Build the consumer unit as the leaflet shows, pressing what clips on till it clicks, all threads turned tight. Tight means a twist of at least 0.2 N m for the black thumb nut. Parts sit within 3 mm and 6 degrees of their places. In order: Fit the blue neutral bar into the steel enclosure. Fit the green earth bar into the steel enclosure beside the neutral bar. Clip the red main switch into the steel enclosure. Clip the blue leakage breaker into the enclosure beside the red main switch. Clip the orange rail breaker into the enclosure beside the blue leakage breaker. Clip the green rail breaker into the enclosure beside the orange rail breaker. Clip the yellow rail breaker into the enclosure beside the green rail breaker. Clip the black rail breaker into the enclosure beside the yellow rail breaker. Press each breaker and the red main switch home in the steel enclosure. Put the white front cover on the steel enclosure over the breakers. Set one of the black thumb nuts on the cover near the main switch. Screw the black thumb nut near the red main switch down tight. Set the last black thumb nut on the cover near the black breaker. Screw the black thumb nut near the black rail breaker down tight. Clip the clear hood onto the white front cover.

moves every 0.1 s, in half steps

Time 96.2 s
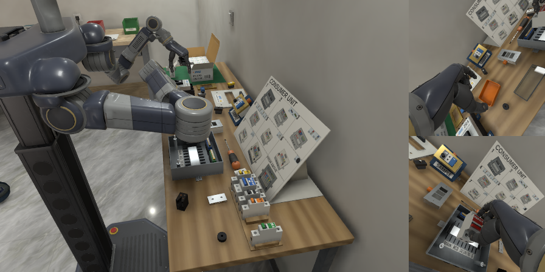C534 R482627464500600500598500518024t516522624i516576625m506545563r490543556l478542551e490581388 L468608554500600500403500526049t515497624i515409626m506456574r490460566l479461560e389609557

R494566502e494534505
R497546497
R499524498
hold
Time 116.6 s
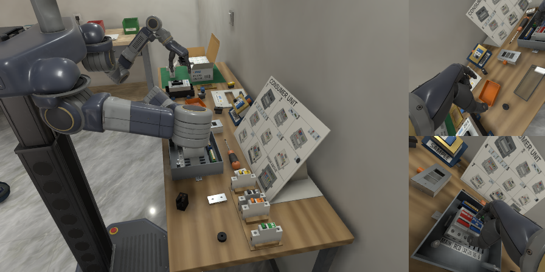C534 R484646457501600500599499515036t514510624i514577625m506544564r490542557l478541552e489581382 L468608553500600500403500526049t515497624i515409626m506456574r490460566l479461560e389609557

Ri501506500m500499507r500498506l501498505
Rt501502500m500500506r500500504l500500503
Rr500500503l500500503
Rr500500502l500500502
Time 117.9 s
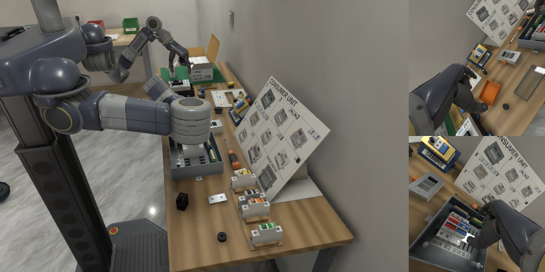C534 R488632452501600500599499515039t515510624i515584625m506543574r490540566l479539560e489574376 L468608554500600500403500526049t515497624i515409626m506456574r490460566l479461560e389609557

R544472423
R549488410e460482389
R550496407e447484390
R552500408e439488395
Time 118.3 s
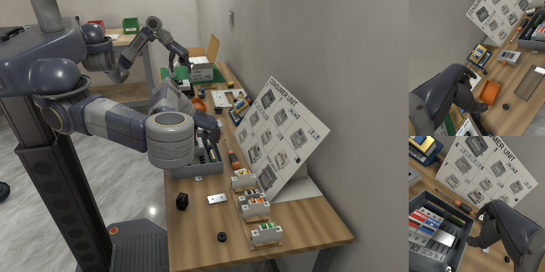C534 R499630432501600500599499515039t515510624i515584625m506543574r490540566l479539560e481570353 L468608553500600500403500526049t515497624i515409626m506456574r490460566l479461560e389609557

R551500409e432490403
R551500406e428486417
R551500406
R552498408
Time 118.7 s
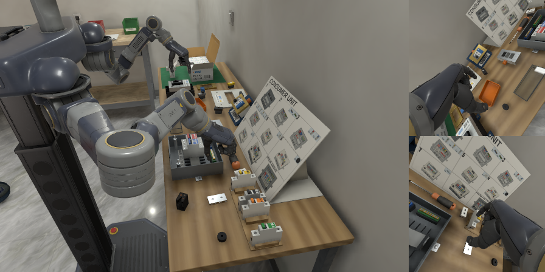C534 R510630412501600500599499516039t515510624i515584625m506543574r490540566l479539560e465568333 L468608553500600500403500526049t515497624i515409626m506456574r490460566l479461560e388609557

R551498409
R552498408e443490464
R551500409e451488471
R549498410
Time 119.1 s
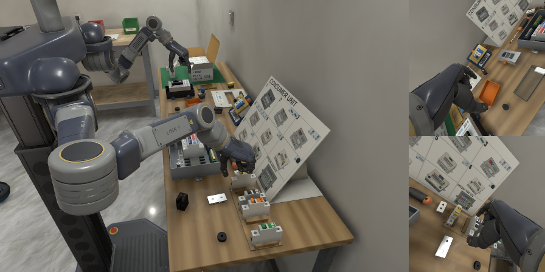C534 R521630395501600501599499515039t515510624i515584625m506543574r490540566l479539560e452566324 L468608553500600500403500526049t515497624i515409626m506456574r490460566l479461560e389609557

R548502414
R539516429
R530524446
R515532469e497518500
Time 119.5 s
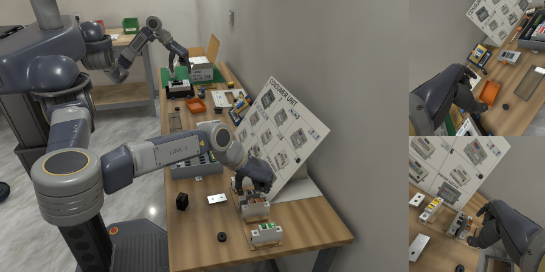C534 R531634378501600501599499515039t515510624i515584625m506543574r490540566l479539560e446569321 L468608553500600500403500526049t515497624i515409626m506456574r490460566l479461560e388609557

R504536489e504516502
R500522500
R498506501
R497500500
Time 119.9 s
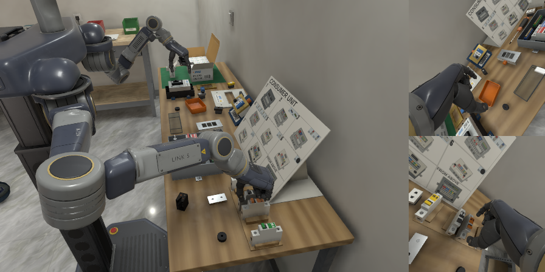C534 R531638378501600500599499515039t515510624i515584625m506543574r490540566l479539560e447571321 L468608553500600500403500526049t515497624i515409626m506456574r490460566l479461560e389609557

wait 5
R498500501
hold
hold
R497498500
hold
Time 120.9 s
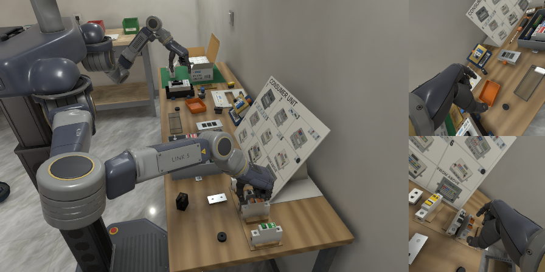C534 R531638378501600500599499515039t515510624i515584625m506543574r490540566l479539560e447571321 L468608553500600500403500526049t515497624i515409626m506456574r490460566l479461560e389609557

R501508502
R508524506498498501500
R509534508
R504536505
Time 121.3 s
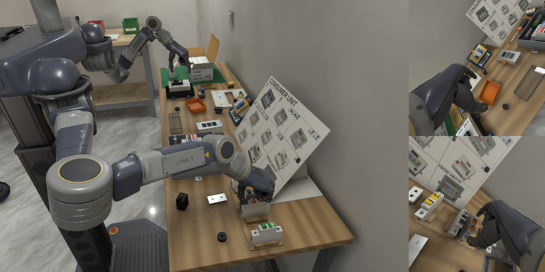C534 R532643379500600500599500516039t515510624i515584625m506543574r490540566l479539560e449574323 L468608553500600500403500526049t515497624i515409626m506456574r490460566l479461560e389609557

R500526500500500500500
R496512498
hold
hold
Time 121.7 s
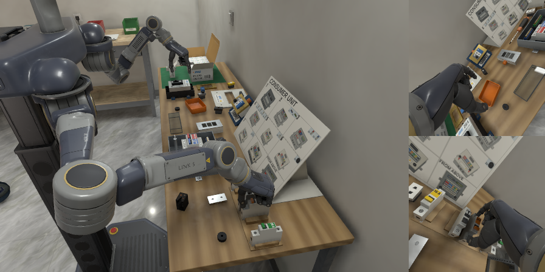C534 R532646379500600500599500516039t515510624i515584625m506543574r490540566l479539560e449576323 L468608553500600500403500526049t515497624i515409626m506456574r490460566l479461560e389609557

hold
hold
Rt500505500i500495500
R499500498
Rt500505500i500495500
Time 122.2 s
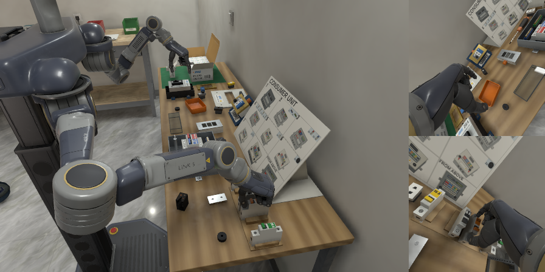C534 R533646379500600500599500516034t515514624i515582625m506543574r490540566l479539560e449576323 L468608553500600500403500526049t515497624i515409626m506456574r490460566l479461560e389609557

Rt500504500i500495500
Ri500495500
Rt500499500i500495500
Ri500495500
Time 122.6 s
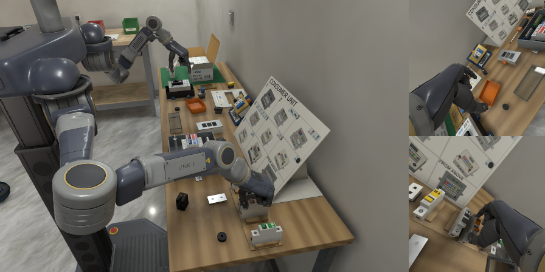C534 R533646379500600500599500516031t515515624i515578625m506543574r490540566l479539560e449576323 L468608553500600500403500526049t515497624i515409626m506456574r490460566l479461560e389609557

Ri500495500
Ri500495500
Ri500495500
Ri500495500
Ri500495500
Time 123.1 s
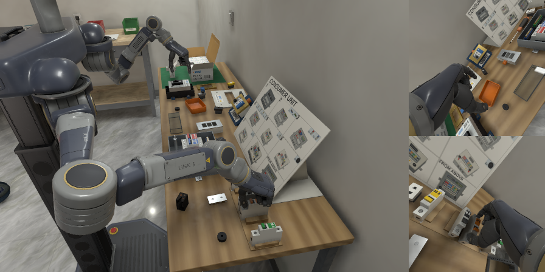C534 R533646379500600500599500516029t515514624i515573625m506543574r490540566l479539560e449576323 L468608553500600500403500526049t515497624i515409626m506456574r490460566l479461560e389609557

Ri501494500
Rt500506500i501495499
Rt501514499i502487497m500500498r500500497l500501498
Rt501522496i502480494m500500497l501500497
Rt501522496i502479494m500500497r500500497l501501497
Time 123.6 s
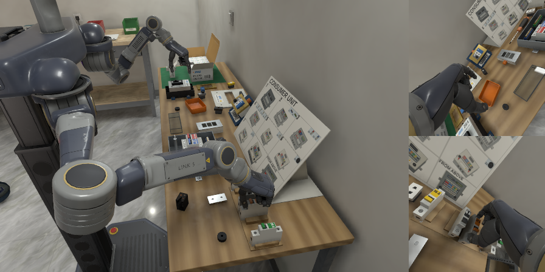C534 R532646379500600500599500516026t515516624i515571625m506543571r490540564l479539557e449576323 L468608553500600500403500526049t515497624i515409626m506456574r490460566l479461560e389609557

Rt501523496i503478494m500500497r500500497l501501497
Rm500500497r500500497
Ri504479494m500500497r500500497l500500498
Rm500500497r500500497l500500498
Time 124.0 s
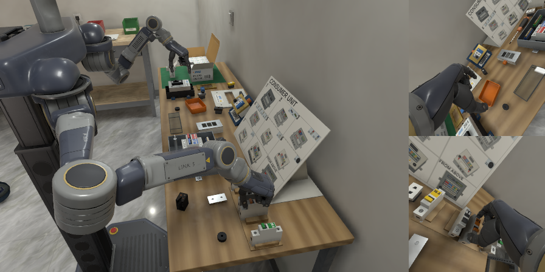C534 R532646379500600500599500516026t515516624i515571625m507543568r490540560l479540554e449576323 L468608553500600500403500526049t515497624i515409626m506456574r490460566l479461560e389609557

R500498500
R500478500m500500497r500501498l500501498
R499454498e502466499
R497426500e497450497 Le501502502
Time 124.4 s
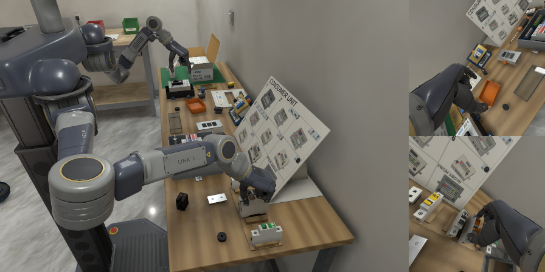C534 R533640379500600500599500516025t515517624i516571625m507544565r490541558l479541552e449573323 L468608553500600500403500526049t515497624i515409626m506456574r490460566l479461560e389609557

R495406504t502522495m500501498r499501499l500501499e493446498
R489404515e496444501
R476416531e502454506
R463440553r500501499e507460508
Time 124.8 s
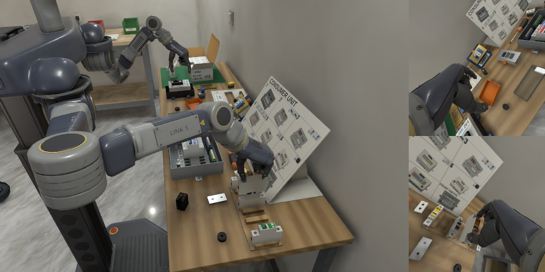C534 R529621384500600500599500516026t515517624i516571625m507545563r490542557l478542551e448561323 L468607553500600500403500526049t515497624i515409626m506456574r490460566l479461560e389609557

R451468571e519470516
R443486584e530482519
R438494587e541504523
R438498587e550520528
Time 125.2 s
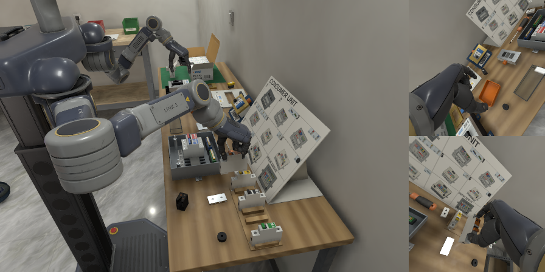C534 R517618402500600500599500516026t515517624i516571625m507545563r490542556l478542551e454558326 L468608553500600500403500526049t515497624i515409626m506456574r490460566l479461560e389609557

R440500586
R440500586t503522496r500501499
R440498586500502500500e569490562
R438498587e572486575
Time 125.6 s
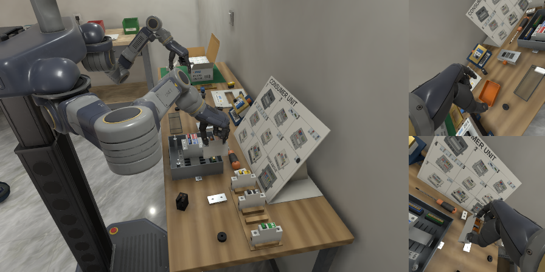C534 R504618421501600500599500515026t516517624i516571625m507545563r490543556l478542551e467559337 L468608553500600500403500526049t515497624i515409626m506456574r490460566l479461560e389609557

R438500587e571490586
R440500586e566494596
R440504583e560498604
R446522575e552512603
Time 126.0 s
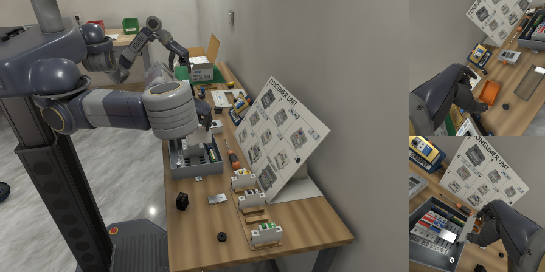C534 R491619440501600500599500515026t516517624i516571625m507545563r490543556l478542551e482557358 L468608553500600500403500526049t515497624i515409626m506456574r490460566l479461560e389609557

R454542563501500502500e540524592
R470562539e525534566
R484574519e516542537
R493566504e507540520
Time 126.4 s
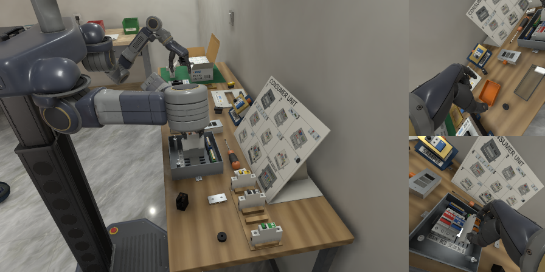C534 R485633449500600500599500515026t516517624i516571625m507545563r490543556l478542551e488564373 L468608554500600500403500526049t515497624i515409626m506456574r490460566l479461560e389609557

R496548498e503528510
R497524497
R499506498
hold
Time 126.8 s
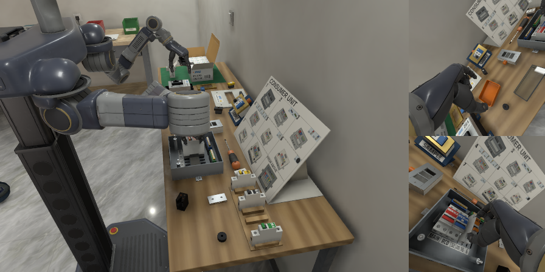C534 R486638449500600500599500515026t516517624i516571625m507545563r490543556l478542551e489568374 L468608553500600500403500526049t515497624i515409626m506456574r490460566l479461560e389609557

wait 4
R499498496
hold
hold
R497498497
hold
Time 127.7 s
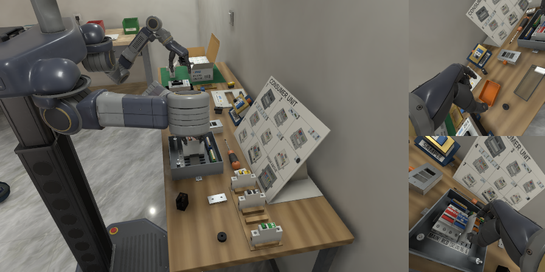C534 R485638448500600500599500515026t516517624i516571625m507545563r490543556l478542551e489568374 L468608553500600500403500526049t515497624i515409626m506456574r490460566l479461560e389609557

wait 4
R497500497
hold
hold
hold
R500504500
R500510503498502501500t503523495i502479494
R498516504
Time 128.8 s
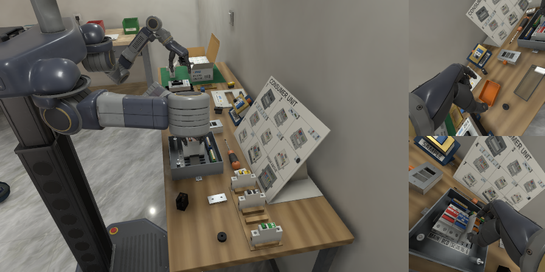C534 R486640449499600499599501515026t516517624i516571625m507545563r490543556l478542551e489569375 L468608553500600500403500526049t515497624i515409626m506456574r490460566l479461560e389609557

R498516504
R498516501
R497518500
R497516500
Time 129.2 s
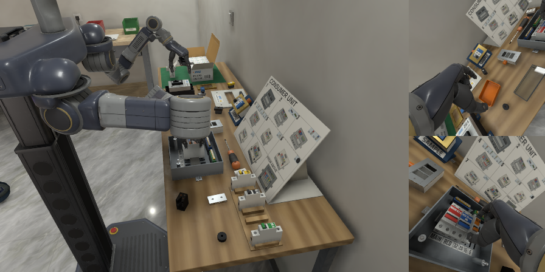C534 R485644449499600499599501514026t517517624i515571625m507545563r490543556l478542551e489572376 L468608553500600500403500526049t515497624i515409626m506456574r490460566l479461560e389609557

R499512498
R499508498
R499506498
R499506498e500500506
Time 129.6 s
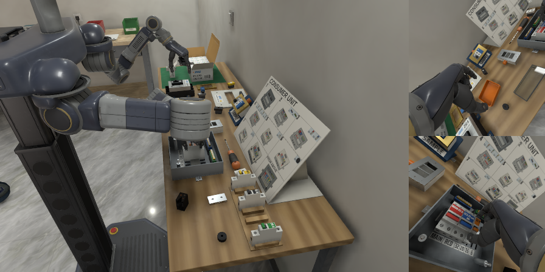C534 R485645450500600499599500515026t517517624i515571625m507545563r490543556l478542551e489573377 L468608553500600500403500526049t515497624i515409626m506456574r490460566l479461560e389609557

R499506498500500500500e501496504
Rt501523495i502480495
hold
hold
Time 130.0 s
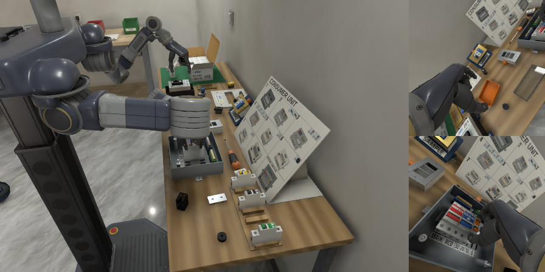C534 R485645450500600499599500515026t516517624i514570625m507545563r490543556l478542551e490572377 L468608553500600500403500526049t515497624i515409626m506456574r490460566l479461560e389609557

R499504496
R499500496
R500500497
R503502497
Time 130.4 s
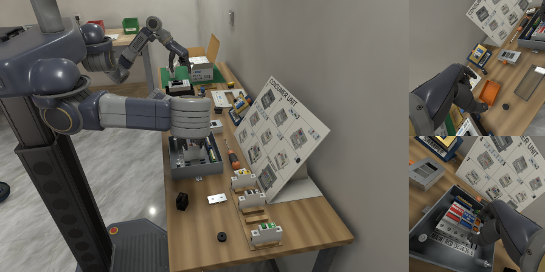C534 R486645450500600499599500515026t516517624i514571625m507545563r490543556l478542551e489572377 L468608553500600500403500526049t515497624i515409626m506456574r490460566l479461560e389609557

R502504499
R500506497
hold
R500506497
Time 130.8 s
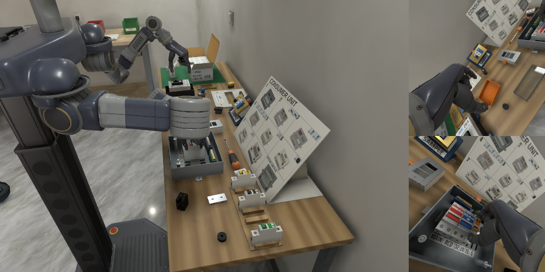C534 R486645450500600499599500515026t516517624i514570625m507545563r490543556l478542551e489572377 L468608553500600500403500526049t515497624i515409626m506456574r490460566l479461560e389609557

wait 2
R500504497
R500500497
R496500498
R493502498
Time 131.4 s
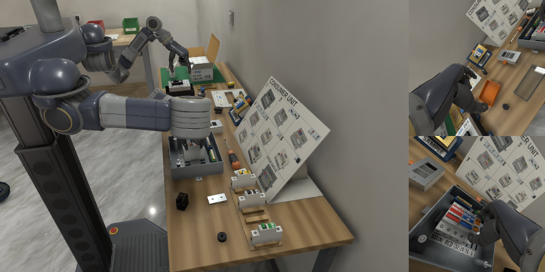C534 R486645450500600499599500515026t515517624i514571625m507545563r490543556l478542551e489572377 L468608553500600500403500526049t515497624i515409626m506456574r490460566l479461560e389609557

R493504498
R493506498
hold
R495506497
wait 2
R495504497
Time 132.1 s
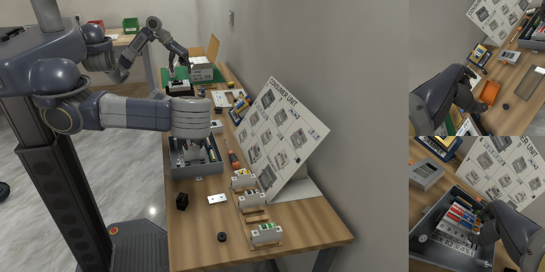C534 R485645450501600499599499515026t515517624i514571625m507545563r490543556l478542551e490573377 L468608553500600500403500526049t515497624i515409626m506456574r490460566l479461560e389609557

R496500498
R502500499
R504502499t501522495
R504504499
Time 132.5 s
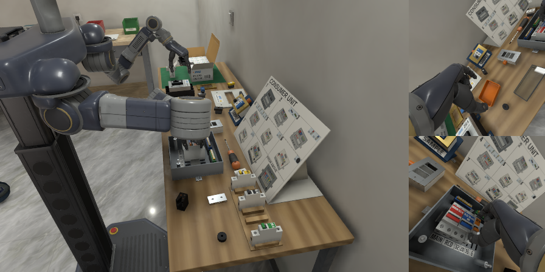C534 R486645450500600499599500515026t515517624i514571625m507545563r490543556l478542551e489573377 L468608553500600500403500526049t515497624i515409626m506456574r490460566l479461560e389609557

R502506499
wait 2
R500504497
R500500497
R495500497
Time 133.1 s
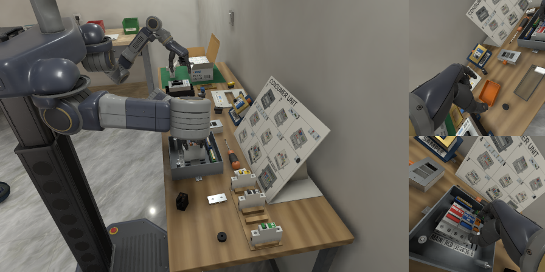C534 R486645450500600499599500515026t514516624i514570625m507545563r490543556l478542551e489573377 L468608553500600500403500526049t515497624i515409626m506456574r490460566l479461560e389609557

R490502495
R489504496
R492506497
hold
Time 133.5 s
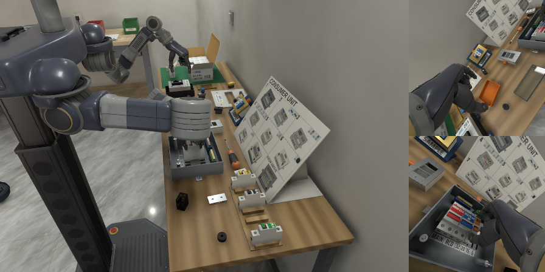C534 R485645450501600500599499515026t514517624i514571625m507545563r490543556l478542551e490573377 L468608553500600500403500526049t515497624i515409626m506456574r490460566l479461560e389609557

hold
hold
R495490497e502484499
R495474497
R496464498
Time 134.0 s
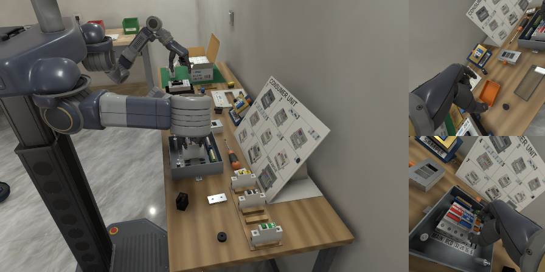C534 R485643450500600499599500515026t514517624i514571625m507545563r490543556l478542551e490571378 L468608553500600500403500526049t515497624i515409626m506456574r490460566l479461560e389609557

R497466497
R499478496
hold
hold
